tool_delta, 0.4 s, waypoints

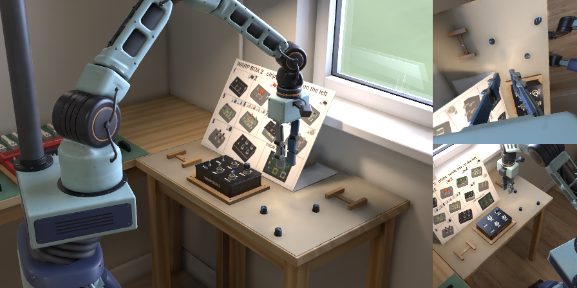R 182 723 1531, 0 100 1, -76 1 -65, 28. Base. Camera 1650, 0 41 91, 100 0 0

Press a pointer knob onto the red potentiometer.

R585479519500500498500 B500500500
